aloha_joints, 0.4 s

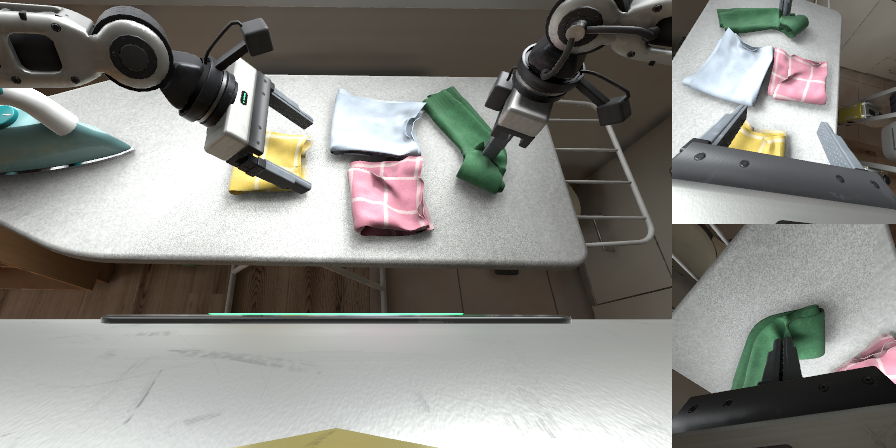R joints 83 56 -101 107 -98 76 -10, 411 -244 918, -1 1 -100, -89 45 2, 2. L joints 86 50 -108 118 101 -35 -34, 369 47 965, 0 -67 -74, -100 -1 0, 98. Torso joints 475. Base. Head 0 66. Camera 99 0 1324, 41 0 -91, 0 -100 0
[1.501, 0.870, -1.878, 2.051, 1.765, -0.610, -0.600, 0.89, 1.448, 0.971, -1.760, 1.875, -1.711, 1.319, -0.175, 0.01, 0.475, 0.000, 0.000, 0.000, 0.000, 1.150]

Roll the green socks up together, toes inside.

[1.503, 0.871, -1.877, 2.051, 1.767, -0.612, -0.600, 0.89, 1.452, 0.889, -1.756, 1.585, -1.432, 1.389, -0.437, 0.00, 0.474, 0.000, 0.000, 0.000, 0.000, 1.149]
